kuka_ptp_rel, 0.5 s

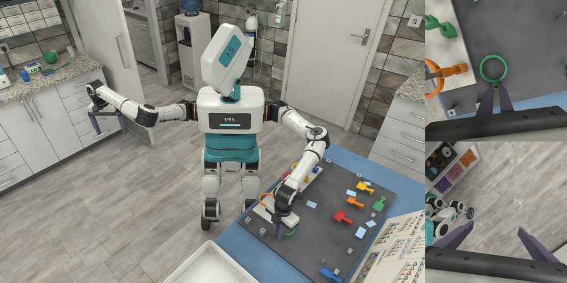R joints 117 16 67 97 62 100 59, 171 -604 235, 0 0 -100, 0 -100 0, 128. L joints 102 28 -113 67 -73 79 -11, 579 217 26, 0 1 -100, 72 69 0, 14. Torso joints 326. Base. Camera 1236 44 1079, -76 -9 -64, -8 100 -5

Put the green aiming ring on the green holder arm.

L: PTP_REL {A1 4.25, A2 0.21, A3 1.87, A4 -0.54, A5 1.67, A6 5.31, A7 -0.57}
L: GRIP(0.3)
